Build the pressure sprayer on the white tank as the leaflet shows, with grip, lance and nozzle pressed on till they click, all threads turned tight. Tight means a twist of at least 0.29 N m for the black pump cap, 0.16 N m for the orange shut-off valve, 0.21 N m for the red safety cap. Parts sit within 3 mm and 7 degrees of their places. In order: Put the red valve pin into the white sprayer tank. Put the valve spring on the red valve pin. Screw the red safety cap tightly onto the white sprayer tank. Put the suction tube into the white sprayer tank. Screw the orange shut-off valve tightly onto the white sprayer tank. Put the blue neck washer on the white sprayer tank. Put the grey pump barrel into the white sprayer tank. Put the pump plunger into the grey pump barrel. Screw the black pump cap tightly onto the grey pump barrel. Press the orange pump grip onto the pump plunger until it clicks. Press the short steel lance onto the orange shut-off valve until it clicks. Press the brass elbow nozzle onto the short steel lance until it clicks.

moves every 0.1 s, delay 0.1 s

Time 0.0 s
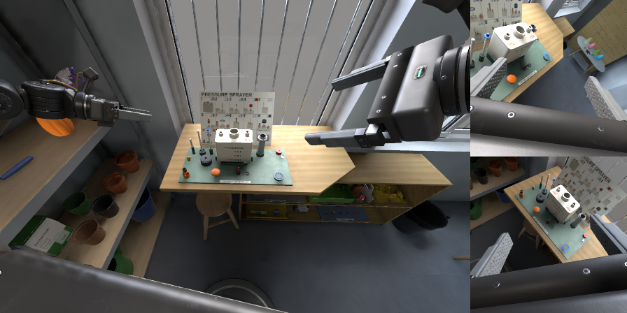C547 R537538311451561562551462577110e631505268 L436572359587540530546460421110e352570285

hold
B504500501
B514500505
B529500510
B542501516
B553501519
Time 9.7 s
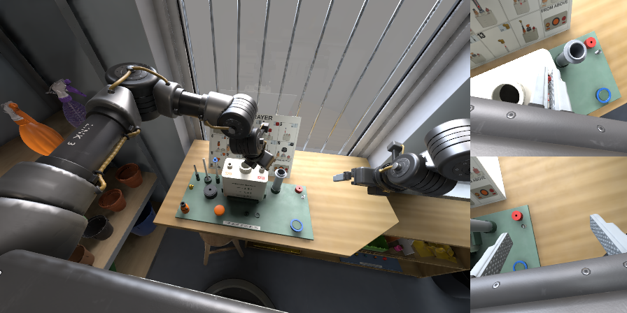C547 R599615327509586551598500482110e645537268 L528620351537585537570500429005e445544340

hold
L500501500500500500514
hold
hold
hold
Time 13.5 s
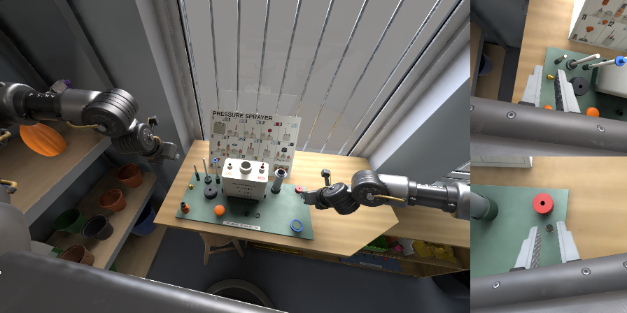C547 R576661340493584554599500513024e635572281 L442615357510585551598500481019e378537319

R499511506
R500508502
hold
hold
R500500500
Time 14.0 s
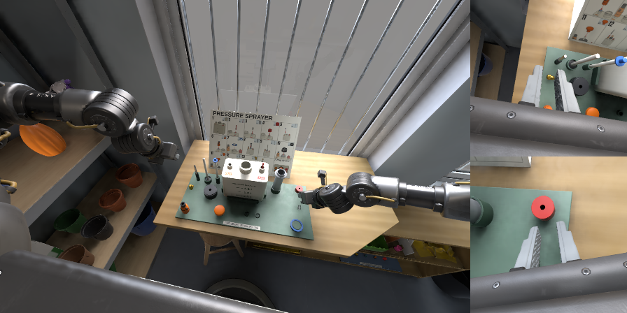C547 R576664343492584554599501513024e633575282 L442615357510585551598500481019e378537319

hold
R501494496
R502484490
R503472483
R504464477
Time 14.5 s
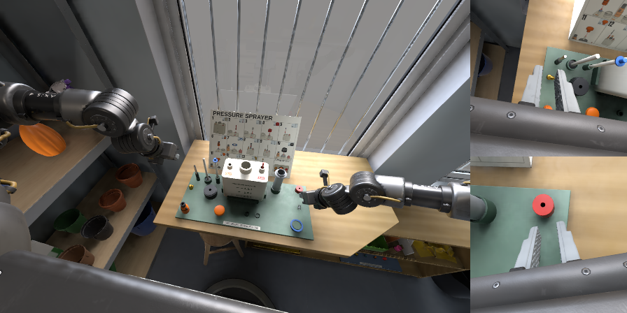C547 R576660340492584554599501513024e635573281 L442615357510586551598500481019e378537319

R503462475
R503465478
R503471482
R502479487e505482498 L500500500
R501488492e501486501
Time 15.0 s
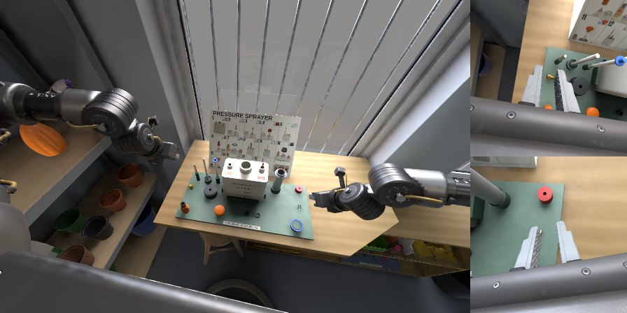C547 R578643329492584554599501513024e641562277 L442615357510585551598500481019e378537319

R501495497
hold
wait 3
R500500499
hold
hold
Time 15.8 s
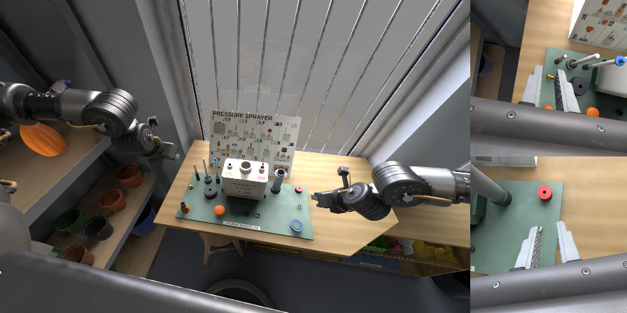C547 R578641328492584554599500513024e641559277 L442615357510585551598500481019e378537319

hold
R494510498499502500500
R487520495499504500500
R481527493499506500500
R481526494499507499500
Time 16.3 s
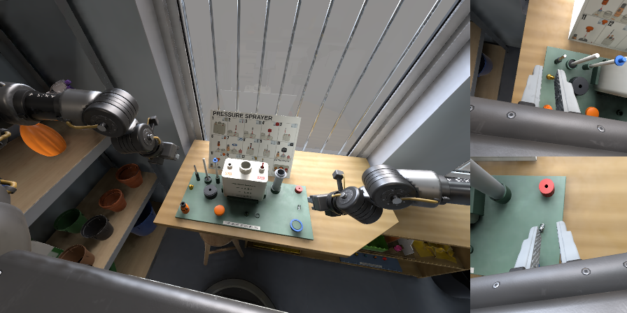C547 R575647327494584553600501510024e638561280 L442615357510585551598500481019e378537319

R484522495499505499500 L500500500
R489516496499504500500
R495508497
hold
hold
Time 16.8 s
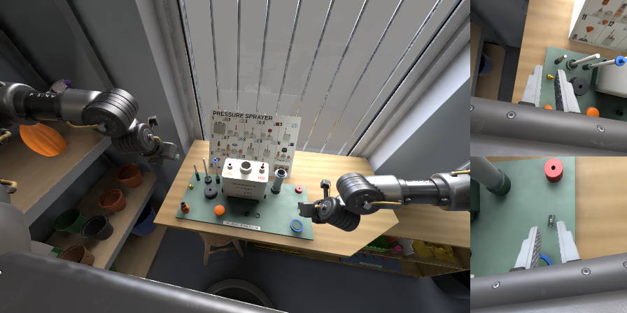C547 R569655325499585552600500502024e629569289 L442615357510585551598500481019e378537319

hold
hold
R502506507500500499500
R503512513
R502517515
R501518514
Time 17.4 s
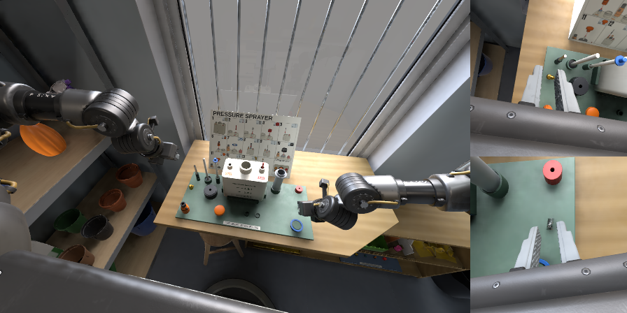C547 R570657327499585552600499502024e629570288 L442615357510585551598500481019e378537319

R501516511
R500512507e498506500
R500506504
hold
hold
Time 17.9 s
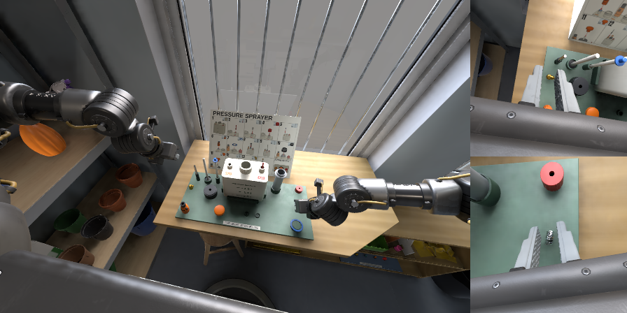C547 R570664332499585552600499502024e628574288 L442615357510585551598500481019e378537319

hold
R500500499500500500497
hold
hold
R500500500500500500497
hold
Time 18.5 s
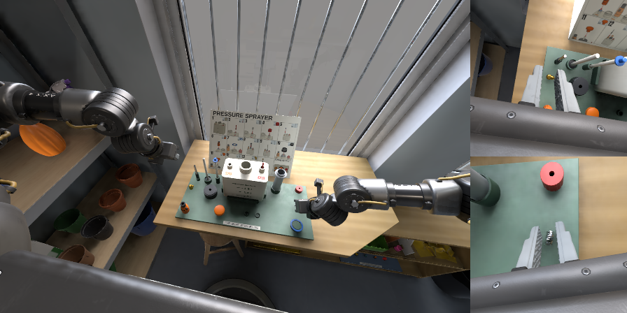C547 R570664332499585552600499502018e628574288 L442615357510585551598500481019e378537319

R500499500500500500497
hold
R500500500500500500497
R500500500
R500500500500500500497
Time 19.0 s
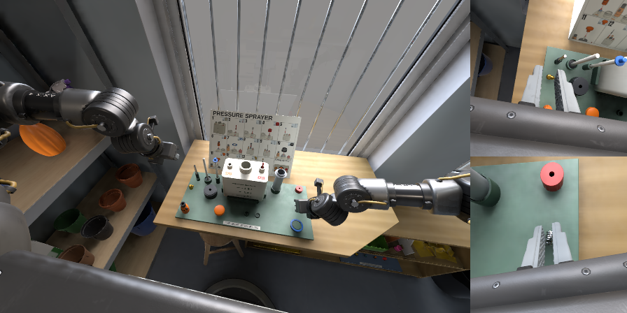C547 R570664332499585552600499502012e628574288 L442615357510585551598500481019e378537319

hold
R500500500500500500497
hold
hold
R499493500
R499480500
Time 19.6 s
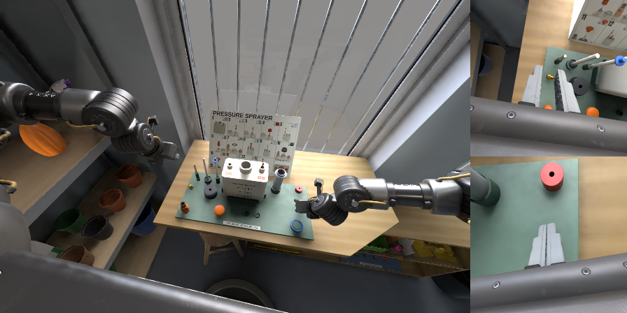C547 R570664332499585552600499502000e628574288 L442615357510585551598500481019e378537319

R494466503
R486459506500499500500
R478456509500497500500
R473456512500496500500e475462524
R471456513500496500500e472459523
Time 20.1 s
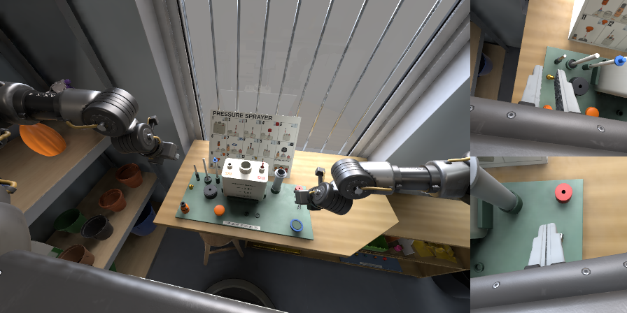C547 R565648335498585553600500504000e624563294 L442615357510585551598500481019e378537319

R471457513500496500500
R471456512500496500500
R471457511499496500500
R471456512500496500500
R471456513500496500500
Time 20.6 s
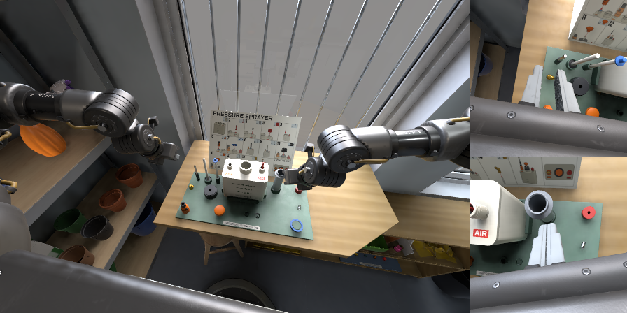C547 R550626341494585552599500512000e611544303 L442615357510585551598500481019e378537319

R469459514500495500500
R466463515500495500500
R463473515500496500500
R463488515500497500500e467490510
R470502513500497500500
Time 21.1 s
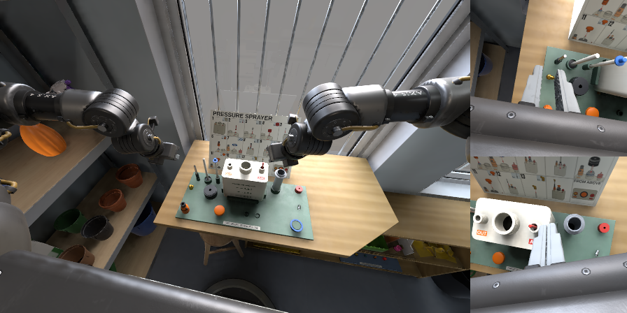C547 R534607348490585552598500519000e598531307 L442615357510585551598500481019e378537319

R484512508
R496514502
hold
hold
hold
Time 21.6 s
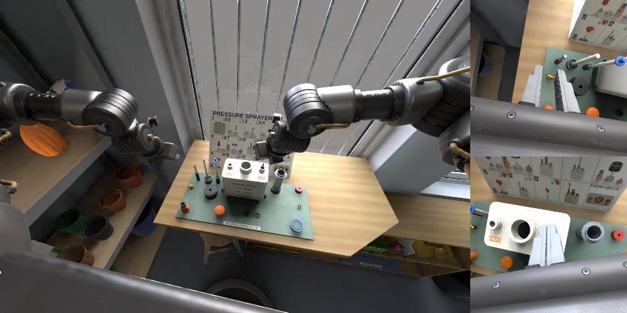C547 R526611352489585551598500522000e591533310 L442615357510585551598500481019e378537319

R499500500
hold
hold
R512500492500503500528
R523501483501505500500e513489493
